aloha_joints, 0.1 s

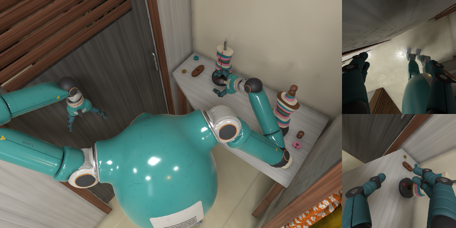R joints -17 38 40 140 75 -72 26, 330 -375 187, 76 33 -56, 65 -43 63, 58, tips 0 -38 145, 12 38 146, -12 37 146. L joints -6 140 33 137 -53 66 -29, 266 245 277, 6 8 -100, 6 -100 -8, 126, tips 0 75 145, 12 -74 147, -12 -74 147. Torso joints 485. Base. Camera -395 -12 1113, 56 -8 -82, -30 -95 -10
[-0.106, 2.436, 0.572, 2.390, -0.918, 1.146, -0.500, 1.00, 0.000, 0.075, 0.145, 0.012, -0.074, 0.147, -0.012, -0.074, 0.147, -0.303, 0.659, 0.707, 2.447, 1.311, -1.249, 0.455, 0.46, 0.000, -0.038, 0.145, 0.012, 0.038, 0.146, -0.012, 0.037, 0.146, 0.485, 0.000, 0.000, 0.000]

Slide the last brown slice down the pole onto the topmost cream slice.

[-0.107, 2.437, 0.571, 2.389, -0.918, 1.146, -0.501, 1.00, 0.000, 0.075, 0.145, 0.012, -0.074, 0.147, -0.012, -0.074, 0.147, -0.253, 0.634, 0.502, 2.400, 1.054, -1.155, 0.266, 0.46, 0.000, -0.038, 0.145, 0.012, 0.038, 0.146, -0.012, 0.037, 0.146, 0.485, 0.000, 0.000, 0.000]
